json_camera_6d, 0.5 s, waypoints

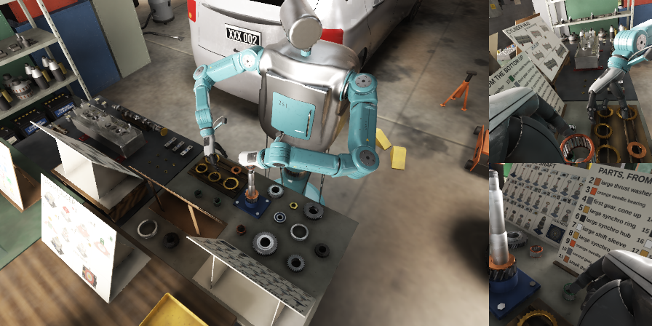R -105 -2 1327, 51 69 51, -34 70 -63, 50, tips 15 2 124, 15 91 125, 6 44 75. L 23 -2 1117, 8 22 97, 100 3 -9, 20, tips 17 -23 124, 14 -72 125, 6 -45 63. Base. Camera 1105, -4 -67 -74
{"right": {"position": [-0.105, -0.002, 1.327], "rotation": [0.792, -0.148, -0.592, -0.335, 0.704, -0.626], "gripper": 0.050, "thumb": [0.015, 0.002, 0.124], "index": [0.015, 0.091, 0.125], "middle": [0.006, 0.044, 0.075]}, "left": {"position": [0.023, -0.002, 1.117], "rotation": [0.052, -0.975, 0.215, 0.996, 0.033, -0.087], "gripper": 0.020, "thumb": [0.017, -0.023, 0.124], "index": [0.014, -0.072, 0.125], "middle": [0.006, -0.045, 0.063]}, "base": [0.000, 0.000, 0.000]}

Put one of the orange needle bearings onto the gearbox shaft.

{"right": {"position": [-0.105, -0.002, 1.327], "rotation": [0.793, -0.148, -0.592, -0.335, 0.704, -0.626], "gripper": 0.050, "thumb": [0.015, 0.003, 0.124], "index": [0.015, 0.091, 0.125], "middle": [0.006, 0.044, 0.075]}, "left": {"position": [0.028, 0.041, 1.164], "rotation": [0.051, -0.975, 0.215, 0.996, 0.034, -0.086], "gripper": 0.005, "thumb": [0.017, -0.049, 0.116], "index": [0.019, -0.045, 0.117], "middle": [0.006, -0.045, 0.063]}, "base": [0.000, 0.000, 0.000]}
